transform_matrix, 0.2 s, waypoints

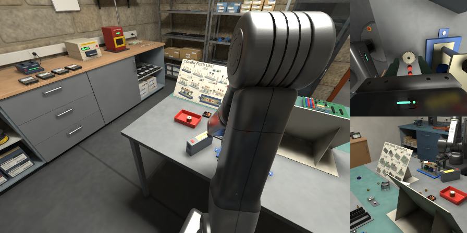R 370 81 35, 0 0 -100, 100 0 0, 52. Base. Camera -96 47 625, 67 42 -61, 53 -85 0
matrix: -0.004 1.000 0.000 0.370 1.000 0.004 -0.002 0.081 -0.002 0.000 -1.000 0.035; gripper: 0.052
base: 0.000 0.000 0.000

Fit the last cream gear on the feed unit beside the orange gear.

matrix: -0.008 1.000 -0.003 0.370 1.000 0.008 0.000 0.081 0.000 -0.003 -1.000 0.016; gripper: 0.012
